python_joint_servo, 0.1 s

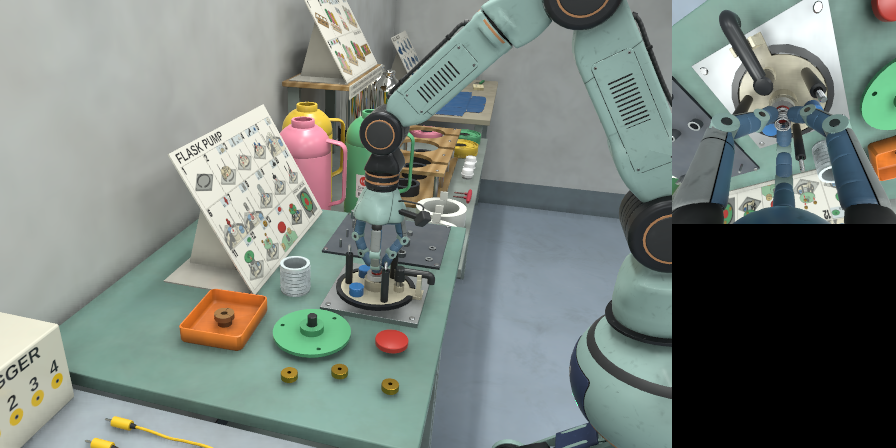R joints 1 12 113 0 43 -37, 412 -5 70, 1 0 -100, 81 58 1, 14, tips 0 -16 146, 12 6 146, -13 8 146. Torso joints 189. Base. Camera 222 915 568, 26 -87 -41, -96 -29 1
arm.servo_j([0.012, 0.214, 1.977, 0.003, 0.754, -0.638])
arm.gripper.move(0.014)
arm.move_thumb(0.000, -0.016, 0.146)
arm.move_index(0.012, 0.006, 0.146)
arm.move_middle(-0.013, 0.008, 0.146)
torso.move(0.189)
base.move(0.000, 0.000, 0.000)

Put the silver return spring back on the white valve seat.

arm.gripper.move(0.013)
arm.move_thumb(0.000, -0.017, 0.146)
arm.move_index(0.012, 0.007, 0.146)
arm.move_middle(-0.014, 0.008, 0.146)
